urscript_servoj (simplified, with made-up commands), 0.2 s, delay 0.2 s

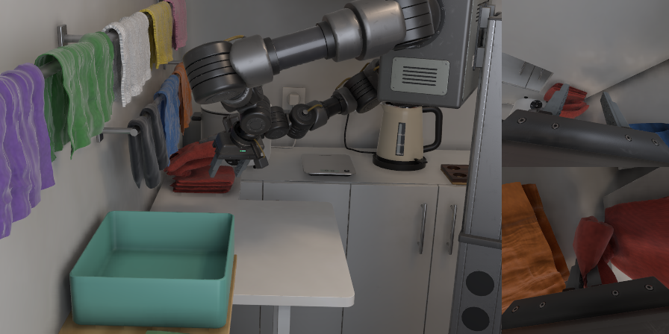R joints 40 21 -75 81 18 -30 -40, 679 -51 123, 86 38 -32, -30 -13 -95, 7. L joints 73 39 -105 118 -39 -46 106, 505 157 126, 50 -28 -82, 62 77 12, 60. Torso joints 904. Base. Camera -232 1596 645, 40 -87 -30, -91 -42 1
right: servoj([0.7011, 0.3636, -1.3054, 1.4214, 0.3137, -0.5219, -0.7039])
right: rq_move(238)
left: servoj([1.2790, 0.6875, -1.8379, 2.0676, -0.6889, -0.8073, 1.8550])
left: rq_move(116)
set_torso([0.904])
set_base([0.000, 0.000, 0.0000])

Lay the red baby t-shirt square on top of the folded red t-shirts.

right: servoj([0.6370, 0.3808, -1.3360, 1.4273, 0.4489, -0.4364, -0.7660])
right: rq_move(240)
left: servoj([1.2793, 0.6871, -1.8379, 2.0680, -0.6896, -0.8079, 1.8560])
